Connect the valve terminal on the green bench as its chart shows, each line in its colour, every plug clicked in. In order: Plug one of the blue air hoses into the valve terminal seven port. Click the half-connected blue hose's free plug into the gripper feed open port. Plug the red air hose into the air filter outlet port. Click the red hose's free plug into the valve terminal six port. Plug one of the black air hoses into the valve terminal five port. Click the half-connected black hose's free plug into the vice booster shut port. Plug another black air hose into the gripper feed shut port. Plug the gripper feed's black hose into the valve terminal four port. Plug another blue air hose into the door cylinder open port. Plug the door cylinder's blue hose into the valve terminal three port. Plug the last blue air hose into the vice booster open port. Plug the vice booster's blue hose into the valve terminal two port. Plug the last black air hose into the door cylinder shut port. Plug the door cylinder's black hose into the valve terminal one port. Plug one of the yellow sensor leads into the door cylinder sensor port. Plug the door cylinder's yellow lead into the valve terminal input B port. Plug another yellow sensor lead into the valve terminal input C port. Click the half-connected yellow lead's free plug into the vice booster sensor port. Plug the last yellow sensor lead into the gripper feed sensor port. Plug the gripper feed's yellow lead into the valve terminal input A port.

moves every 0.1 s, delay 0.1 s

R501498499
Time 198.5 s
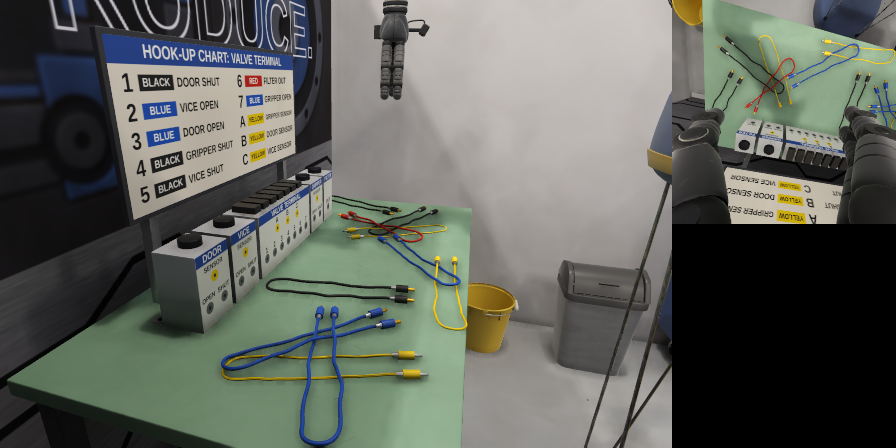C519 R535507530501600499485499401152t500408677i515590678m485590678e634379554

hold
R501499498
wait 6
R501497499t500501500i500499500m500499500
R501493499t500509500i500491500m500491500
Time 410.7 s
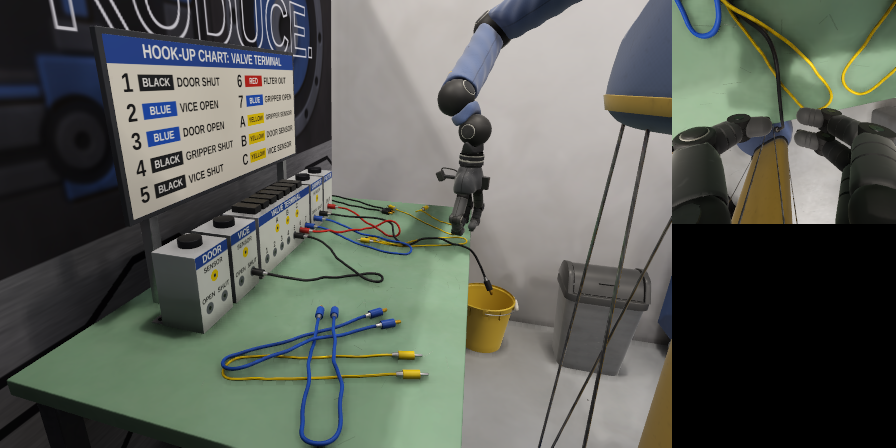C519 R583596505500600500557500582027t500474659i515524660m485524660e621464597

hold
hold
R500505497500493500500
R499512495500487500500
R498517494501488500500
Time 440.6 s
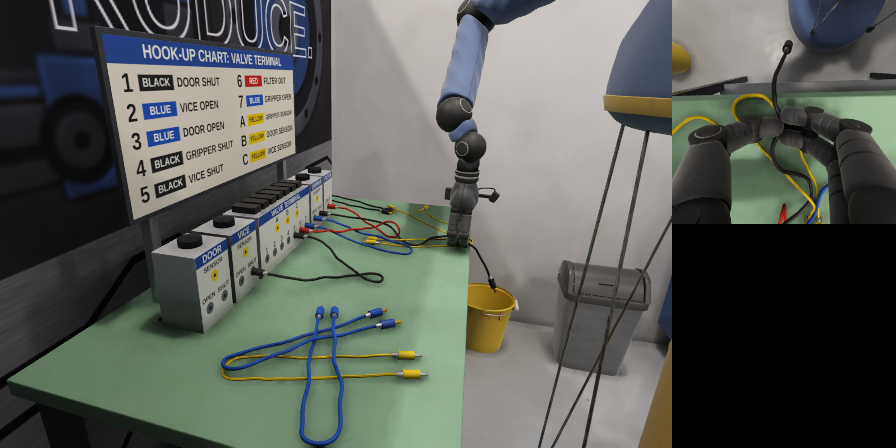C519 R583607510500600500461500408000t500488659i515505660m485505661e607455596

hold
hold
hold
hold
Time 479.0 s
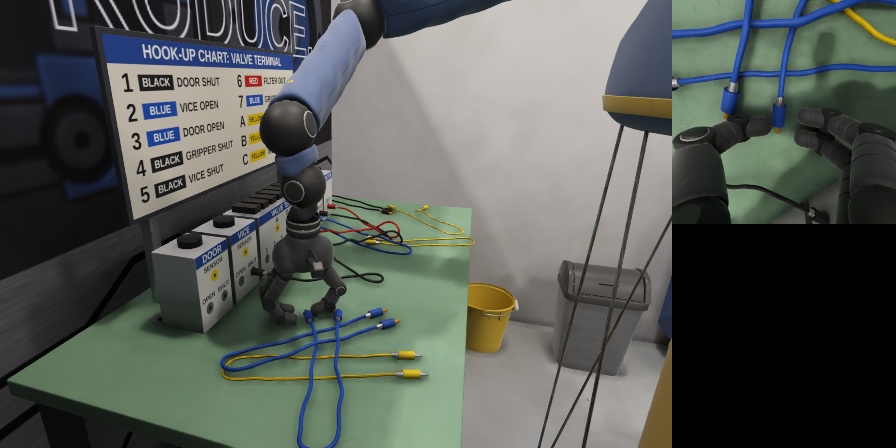C519 R483607421497600506406500467027t500474659i515524660m485524660e513469506

R506498488500492500500
R506499489500493500500
R504500493500495500500
R502501497
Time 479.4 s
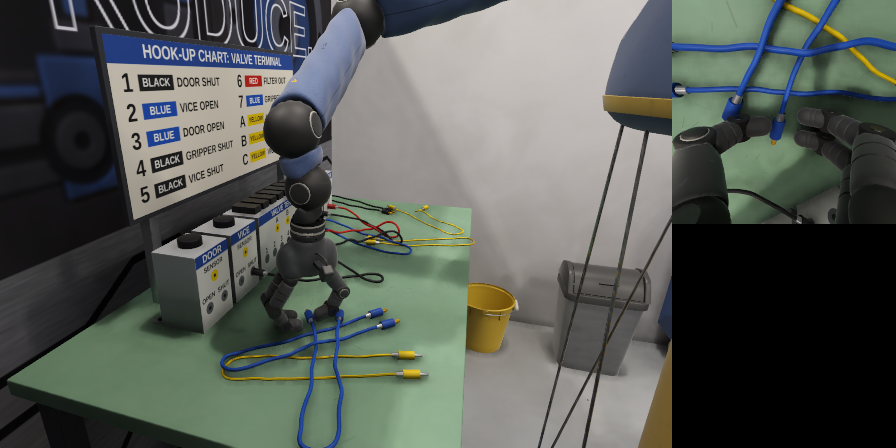C519 R485607416497600506410500457027t500474659i515524660m485524660e512469502

R501501499
hold
hold
hold
Rt500505500i500496501m500495500
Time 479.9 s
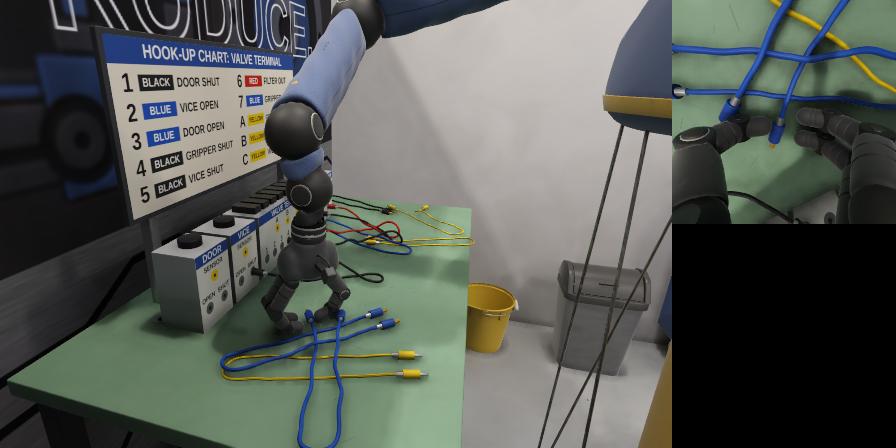C519 R486608415497600506411500455027t500474659i515524659m485524660e512469502

hold
Ri500496501m500495500
Rt500503500i500496501m500495500
Rt500503500i500495501m500495500
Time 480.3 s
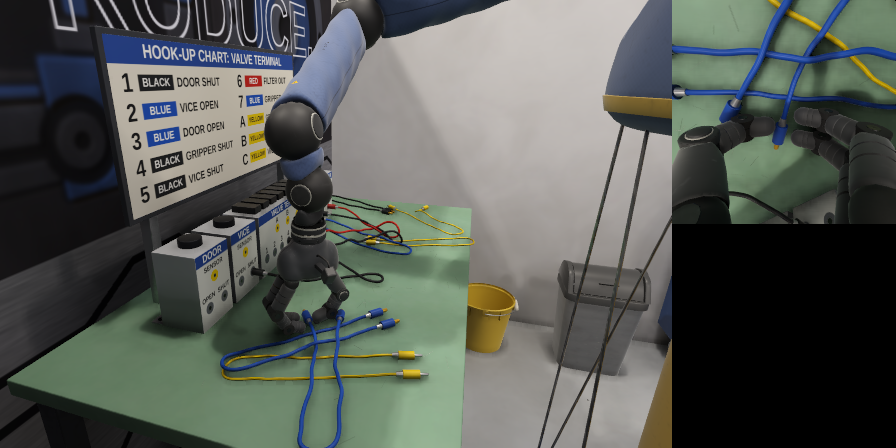C519 R485608415497600505411500455019t500478659i515520660m485519660e512469502

Rt500503500m500495500
Rt500504500i500495501m500495500
Rt500499500i500495501m500495500
Ri500495500m500500499
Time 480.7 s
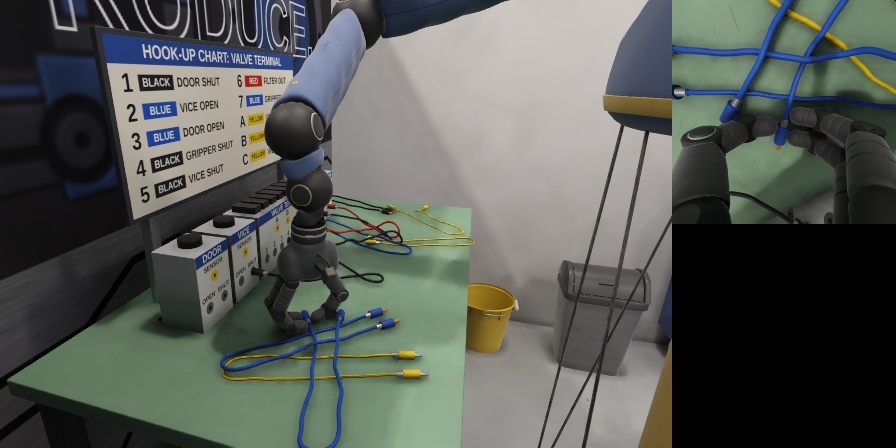C519 R486608415497600505411500455011t500481659i515515660m485514661e512469502

Ri500495500m500501499
Ri500495499
Ri500495500
Ri500495500
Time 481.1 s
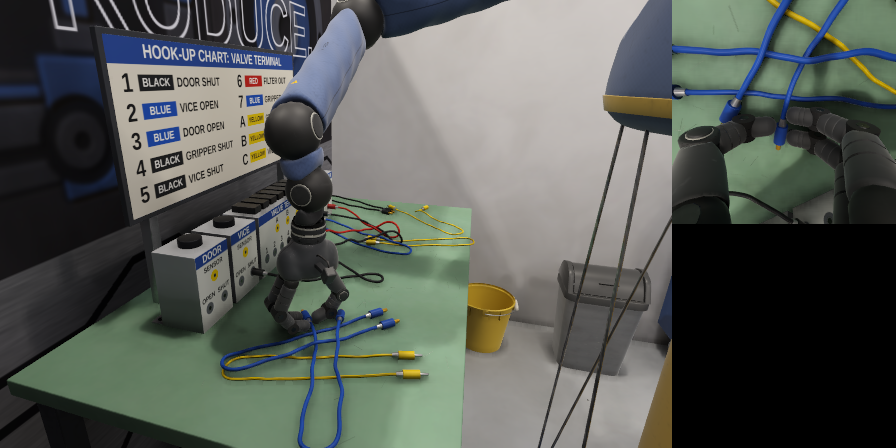C519 R485608415497600505411500455011t500479659i515511660m485514660e512469502

Ri500495500
Ri500495500
Rt500508496i500495497m500495498
Rt500517491i500489493m500489494
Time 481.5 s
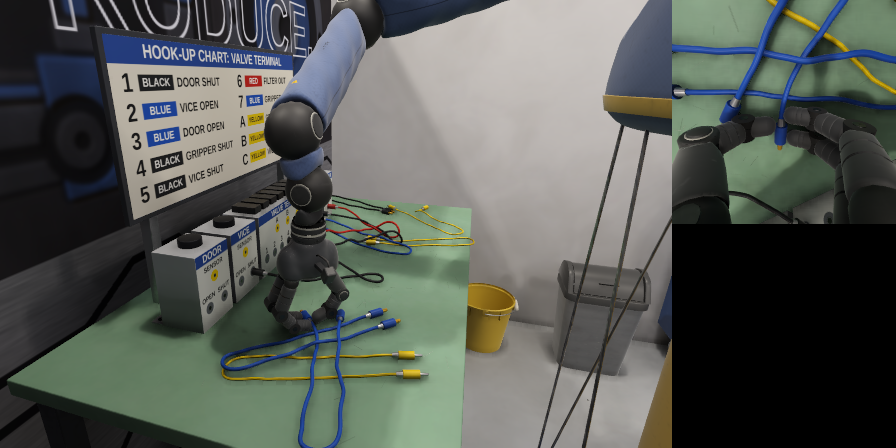C519 R485608415497600505411500455010t500479659i515509661m485514660e512469502

Rt500524486i500484489m500483490
R501499500t500523486i500483489m500483490
R501494500
R501487499i500482489
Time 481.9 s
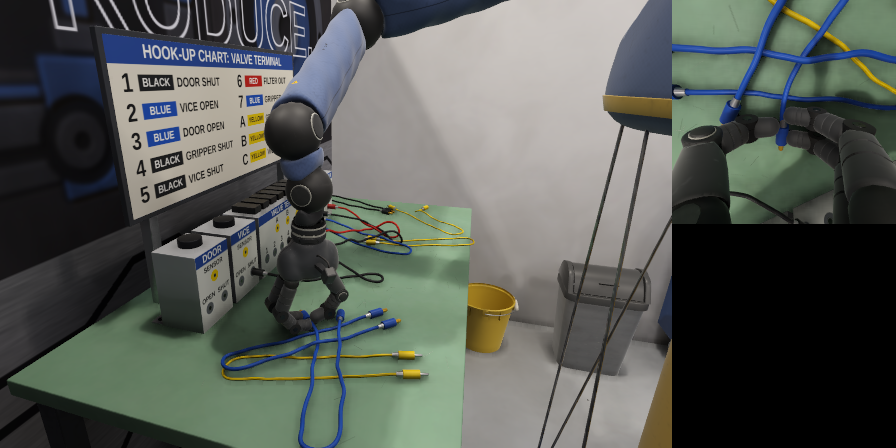C519 R486608415497600506411500455005t500483658i515508660m485513659e512470502

R501477499t500517489i500485491m500485492
R501470499t500515492i500487493m500487494e497483503
R501469499e497481504
R501473499t500515491i500486492e497484501
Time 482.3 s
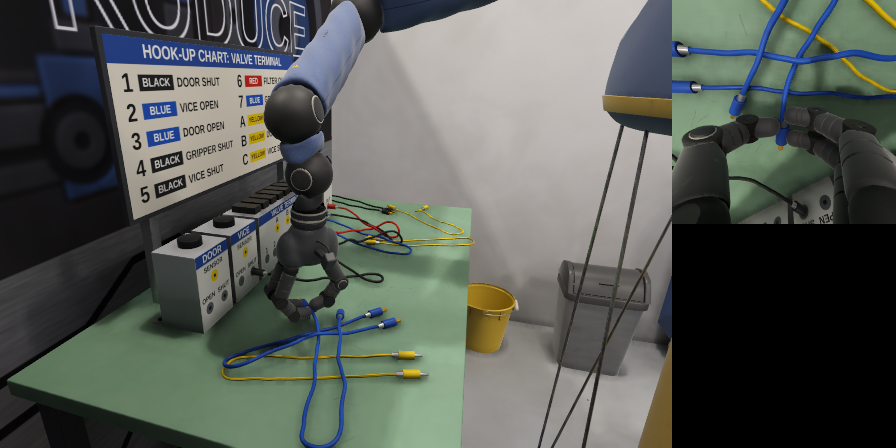C519 R486600415497600506411499455005t500483658i515509660m485513659e511465504

R501485499t500517489i500484490m500485492
R500494499t500519488i500482489m500483491
Rt500521486i500481488m500482490
Rt500522486m500481490
